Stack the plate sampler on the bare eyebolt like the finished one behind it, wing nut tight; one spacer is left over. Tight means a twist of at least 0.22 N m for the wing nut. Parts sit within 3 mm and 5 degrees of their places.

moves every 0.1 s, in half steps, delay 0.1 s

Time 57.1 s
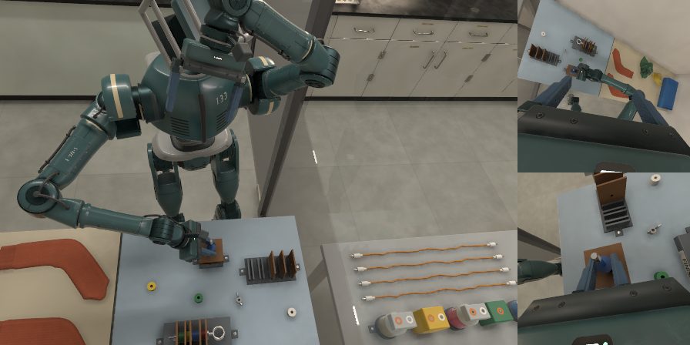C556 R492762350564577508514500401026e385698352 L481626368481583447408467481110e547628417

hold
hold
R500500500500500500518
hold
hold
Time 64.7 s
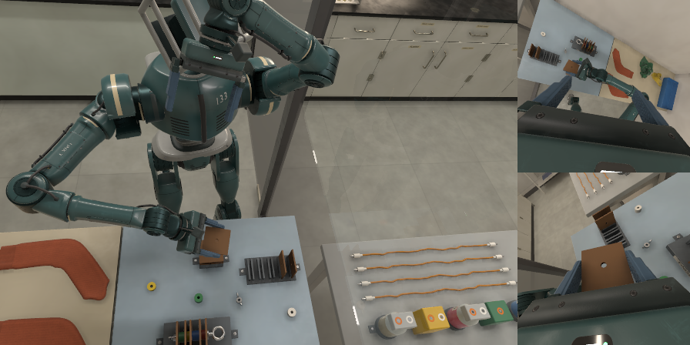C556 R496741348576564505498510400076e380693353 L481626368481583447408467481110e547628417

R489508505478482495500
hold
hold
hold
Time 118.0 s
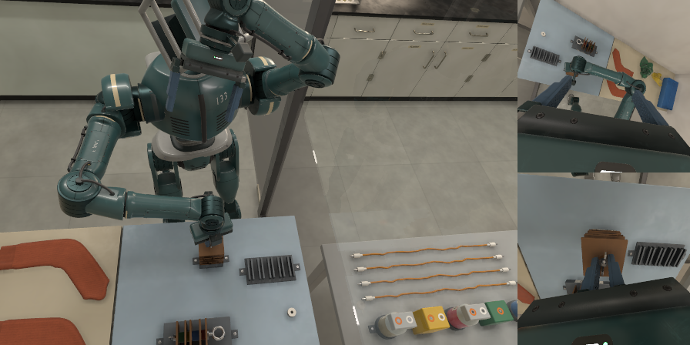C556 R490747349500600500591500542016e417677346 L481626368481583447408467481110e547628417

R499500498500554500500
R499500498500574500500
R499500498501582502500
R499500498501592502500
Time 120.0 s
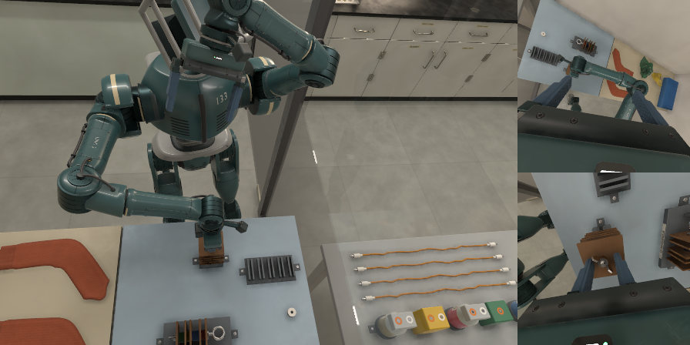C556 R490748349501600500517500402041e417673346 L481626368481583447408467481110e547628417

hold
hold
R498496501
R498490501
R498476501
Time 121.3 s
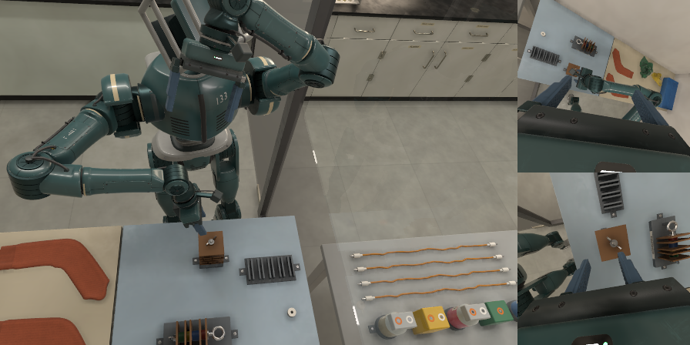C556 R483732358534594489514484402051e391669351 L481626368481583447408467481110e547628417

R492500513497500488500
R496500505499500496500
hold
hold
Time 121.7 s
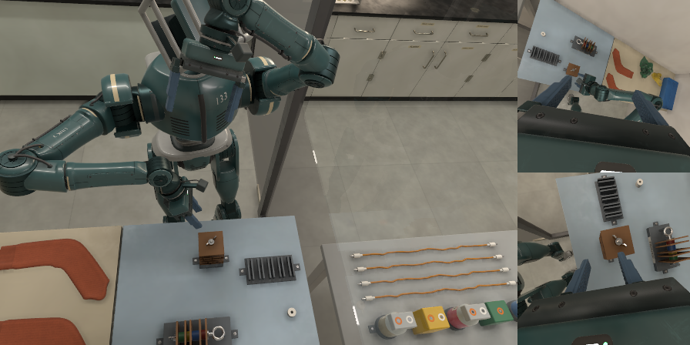C556 R480732361545588486512479403051e382672354 L481626368481583447408467481110e547628417

hold
hold
hold
hold
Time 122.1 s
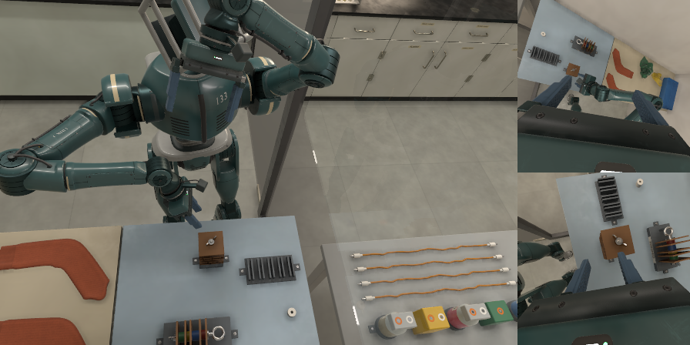C556 R480732361545588486512479403051e382672354 L481626368481583447408467481110e547628417

hold
hold
hold
hold
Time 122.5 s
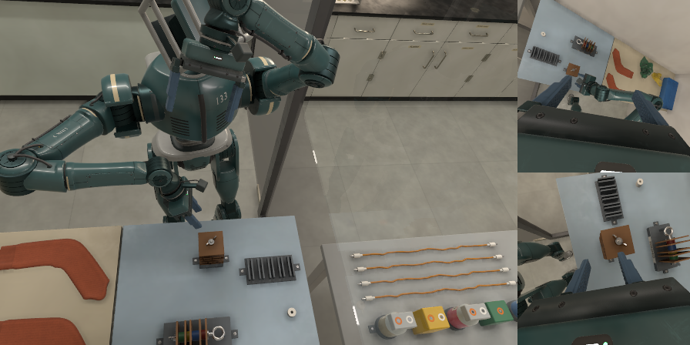C556 R480732361545588486512479403051e382672354 L481626368481583447408467481110e547628417

done
